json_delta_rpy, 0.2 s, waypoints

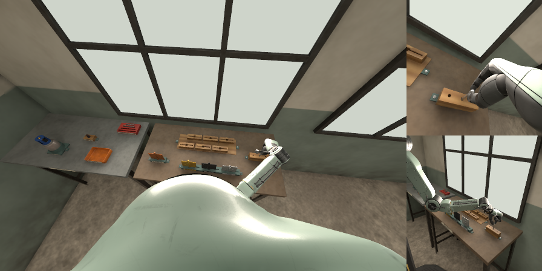R 448 -502 961, 6 -4 -100, 84 -54 7, 1, tips 20 41 148, 22 70 150, 8 53 82, -13 48 73. Base. Camera 100 -14 1795, 55 -11 -83, -19 -98 0

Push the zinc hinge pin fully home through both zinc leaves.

{"arm": {"position": {"x": 0.0, "y": -0.2, "z": 1.8}, "grip": 0.00, "thumb": {"thumb_x": 0.9, "thumb_y": 7.4, "thumb_z": -1.9}, "index": {"index_x": 1.0, "index_y": -6.7, "index_z": -2.0}, "middle": {"middle_x": 0.0, "middle_y": 0.0, "middle_z": -3.1}, "ring": {"ring_x": 0.0, "ring_y": 1.0, "ring_z": -2.4}}, "base": {"forward": -0.2, "left": 0.0, "turn_left": 0.0}}
